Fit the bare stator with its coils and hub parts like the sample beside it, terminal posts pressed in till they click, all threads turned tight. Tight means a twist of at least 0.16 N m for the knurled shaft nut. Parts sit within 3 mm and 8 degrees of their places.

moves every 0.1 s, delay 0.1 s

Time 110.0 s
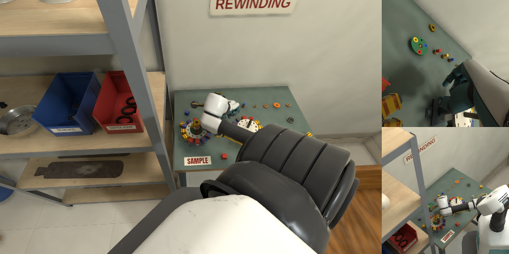C556 R540662374529595491528500596019t514523624i515570625m506544575r490540566l479539560e575610296 E455555

R470499528501467507500
R468499525500466508500
R467500523499466508500
R466500520499467508500
R466501516498469507500
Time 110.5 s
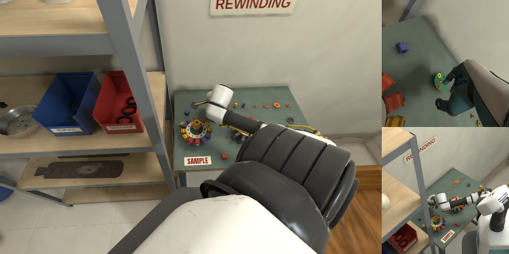C556 R524663388518598505469501595020t515522624i515571626m506544575r490540566l479539560e576605303 E455555

R467501512497470506500
R469502509497473505500
R470502507497475505500
R469503505497475505500
R467504503496475504500
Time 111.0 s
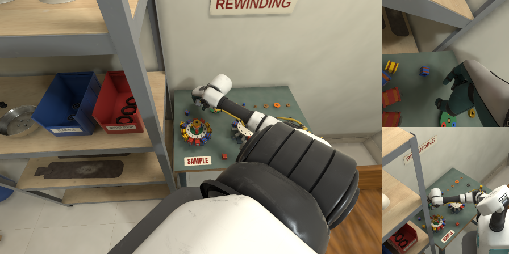C556 R507665394505600505427501568020t515522624i515571626m506544575r490540566l479539560e565609310 E455555

R469506500496477503500
R473508498497481502500
R482507497498488501500
R492503498
R499499499500498500500
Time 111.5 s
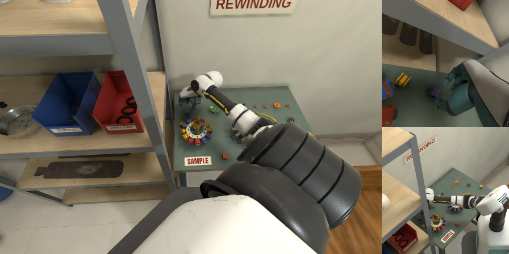C556 R494669394500600500409500541020t515522624i515571626m506544575r490540566l479539560e551612315 E455555

hold
hold
hold
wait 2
R500498498
hold
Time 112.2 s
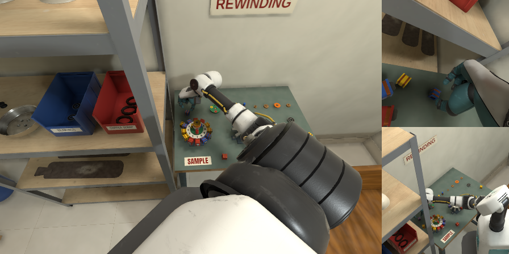C556 R494669394500600500408500540020t515522624i515571626m506544575r490540566l479539560e551612315 E455555

hold
R500498499
hold
R500500499
R499507498
R499514498t500502500i500498500
R499517499t500506499i500494499m500500499r500500499l500500499
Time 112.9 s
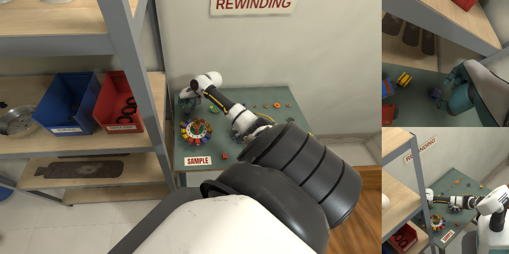C556 R494672394500600499408500540020t515522624i515571626m506544575r490540566l479539560e550613314 E455555

R499515500501500500500t500505500i500494500r500500499
R499510499t500504500i500495500r499500500
R500505498t500503500i500496500r500500501
R500501499t500503500i500495500m500500501
Rt500503500i500495500
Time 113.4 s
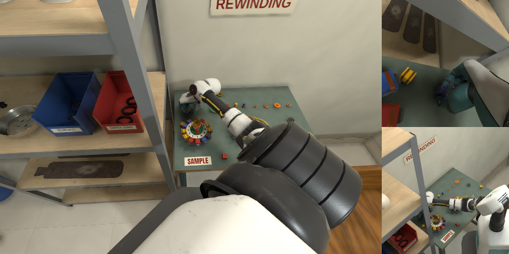C556 R494678394500600500408500540011t515528624i515564625m506544574r490540566l479539559e547615314 E455555

Rt500503500i501495500
Rt500503500i501494500
R500495499t500504500i501495500
R501492499500502500500t499500500i500499499
R505487503500513500500t500506498i500494497m500500499r500500499
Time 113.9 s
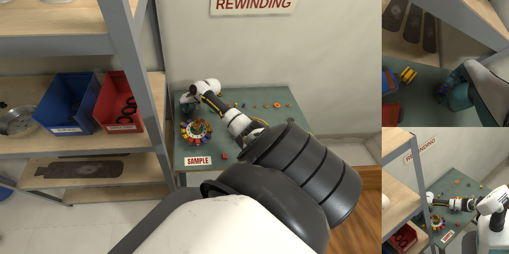C556 R494678394500600500408500540005t515531624i516558626m506544575r490540566l479539559e547614314 E455555

R509485508500524500500t501511497i501489496m500500497r500500497l500500498
R511486510500531500500t502514495i502487495l501500497
R512490510500533500500i502489496m500500497r500500497
R512494511501534500500t502513496i502489496m500500497r500500497l501501497
R512496512501535500500t501512497m500500497r500500497
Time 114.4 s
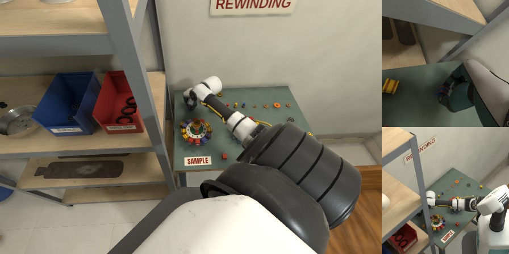C556 R500672399500600500437500578000t515534623i516555624m507544571r490540563l479539556e551616309 E455555

R513497512500536500500m500500497r500500497l500500498
R513498512500536500500m500500497r500500497l500500498
R513499512500536500500
R513500512500536500500m500500497r500501497l500501498
R513502511500536499500
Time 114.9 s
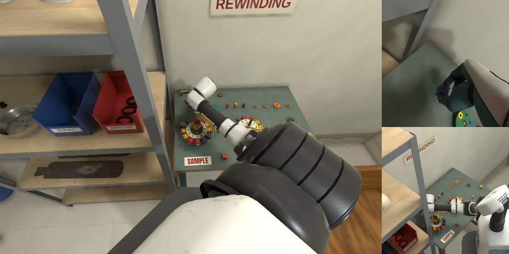C556 R507671405499600500497500600001t515534624i516555625m507544567r490540559l479540553e542620308 E455555

R513504511500536499500m500500497
R511506509500530499500
R508508507500522500500m500501498r499501499l500501499
R504510503500512500500
R501510500
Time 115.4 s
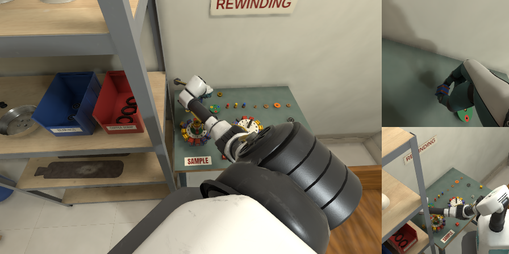C556 R513675411500600500547500588001t515534624i516555625m507545563r490541557l478541551e530618313 E455555

R500505498t502512496r500502499
R500501498t501509497i501491497r500501499
Rt500503499i500497499r500500499
Rt500499500i500501500r500499501
R500498499t500497500i500503500
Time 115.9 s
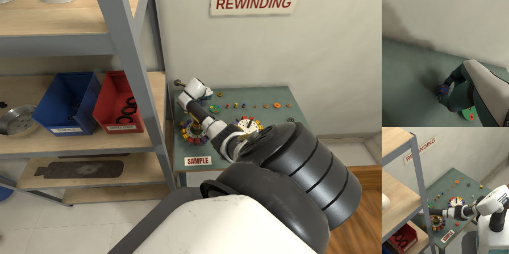C556 R513678411500600500548500588002t515534624i516556625m507545563r490542556l478541551e529618313 E455555

Rt500495500i500505500
Rt500488500i499514500m500498503r500499504l500499504
Ri499514500m500499503l500499503
Rt500495501i499509501m500499507l501498506
Rm500500506r500500505l500500503
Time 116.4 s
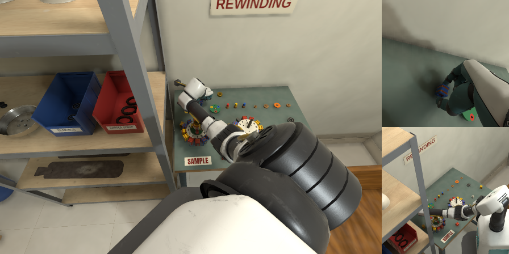C556 R513678411500600500548500588020t515522624i515570625m507544566r490541560l478540554e529618313 E455555

Rm500500506l500500503
R500496499m499500504r500500504l500500502
R500488499
R500480498m500500502r500500502
R500484498l501500501
